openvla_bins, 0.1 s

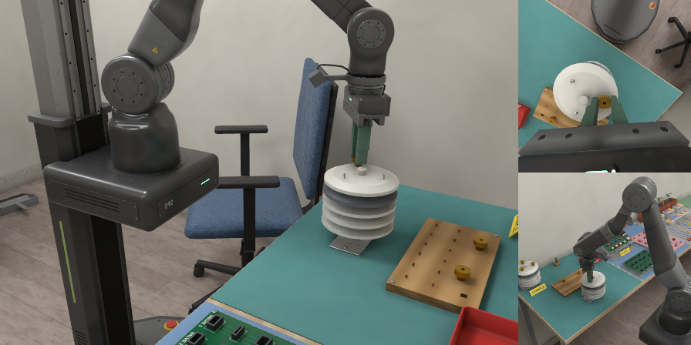R 187 -33 911, 0 92 38, -8 -38 92, 22. Base. Camera 480, 0 -92 -39

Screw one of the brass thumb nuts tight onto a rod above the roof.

128 128 128 128 128 128 78 128 128 128
